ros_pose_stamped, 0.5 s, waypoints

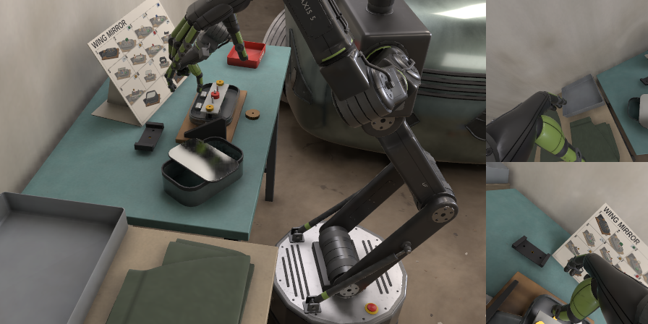R 526 -167 957, -2 -1 -100, 97 -25 -1, 66, tips 15 7 124, 24 87 125, 6 87 125, -10 41 66, -21 40 59. L 461 382 1352, 0 0 -100, -100 0 0, 96, tips 15 12 123, 21 -106 124, 4 -106 125, -13 -107 122, -28 -104 102. Base. Camera 480 1217 1791, -7 -77 -63, -100 9 1
right_pose: {position: {x: 0.5260, y: -0.1665, z: 0.9573}, orientation: {x: -0.792, y: -0.610, z: 0.009, w: 0.001}}
right_gripper: {position: 0.0656}
right_thumb: {thumb_x: 0.0149, thumb_y: 0.0068, thumb_z: 0.1240}
right_index: {index_x: 0.0237, index_y: 0.0874, index_z: 0.1253}
right_middle: {middle_x: 0.0059, middle_y: 0.0873, middle_z: 0.1248}
right_ring: {ring_x: -0.0101, ring_y: 0.0406, ring_z: 0.0660}
right_little: {little_x: -0.0211, little_y: 0.0395, little_z: 0.0590}
left_pose: {position: {x: 0.4607, y: 0.3822, z: 1.3518}, orientation: {x: 0.707, y: -0.707, z: -0.001, w: 0.001}}
left_gripper: {position: 0.0960}
left_thumb: {thumb_x: 0.0151, thumb_y: 0.0120, thumb_z: 0.1231}
left_index: {index_x: 0.0211, index_y: -0.1057, index_z: 0.1242}
left_middle: {middle_x: 0.0040, middle_y: -0.1062, middle_z: 0.1253}
left_ring: {ring_x: -0.0125, ring_y: -0.1069, ring_z: 0.1215}
left_little: {little_x: -0.0281, little_y: -0.1044, little_z: 0.1022}
base: {forward: 0.0000, left: 0.0000, turn_left: 0.000}

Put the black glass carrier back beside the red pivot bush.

right_pose: {position: {x: 0.6356, y: -0.0874, z: 0.9428}, orientation: {x: -0.789, y: -0.614, z: 0.006, w: 0.003}}
right_gripper: {position: 0.0659}
right_thumb: {thumb_x: 0.0150, thumb_y: 0.0063, thumb_z: 0.1240}
right_index: {index_x: 0.0236, index_y: 0.0877, index_z: 0.1253}
right_middle: {middle_x: 0.0059, middle_y: 0.0877, middle_z: 0.1248}
right_little: {little_x: -0.0215, little_y: 0.0395, little_z: 0.0584}
left_pose: {position: {x: 0.4597, y: 0.3828, z: 1.3522}, orientation: {x: 0.707, y: -0.707, z: 0.000, w: 0.001}}
